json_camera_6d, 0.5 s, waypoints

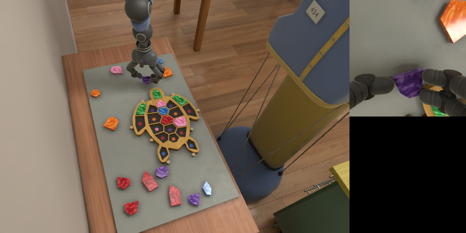R -132 -175 1164, -5 54 84, 98 20 -7, 35, tips 0 -30 158, 15 28 160, -15 27 160. Camera 1813, 8 -53 -84
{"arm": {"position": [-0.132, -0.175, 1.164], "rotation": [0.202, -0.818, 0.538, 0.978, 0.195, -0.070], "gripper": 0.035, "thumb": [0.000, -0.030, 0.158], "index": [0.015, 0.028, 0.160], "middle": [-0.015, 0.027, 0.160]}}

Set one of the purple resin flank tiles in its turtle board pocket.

{"arm": {"position": [-0.047, -0.104, 1.119], "rotation": [0.746, -0.529, 0.404, 0.663, 0.644, -0.382], "gripper": 0.020, "thumb": [0.000, -0.026, 0.157], "index": [0.015, 0.025, 0.159], "middle": [-0.015, 0.025, 0.159]}}
